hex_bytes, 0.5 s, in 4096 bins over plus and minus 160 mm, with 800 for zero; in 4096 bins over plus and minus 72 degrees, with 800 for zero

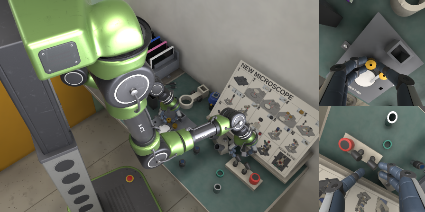R 333 1146 665, 0 100 0, -98 0 18, 30, tips 0 -24 146, 12 23 147, -12 23 146. L 43 1223 900, -1 100 0, 98 1 -20, 19, tips 0 18 145, 12 -19 147, -12 -17 147. Base. Camera 1991, 0 78 63, 100 0 0

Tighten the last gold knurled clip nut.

800800800800800800C348008008008008008008008008007EC7FA7FC80480CDB0FF38007577B68008A67D980087D7CF800800800
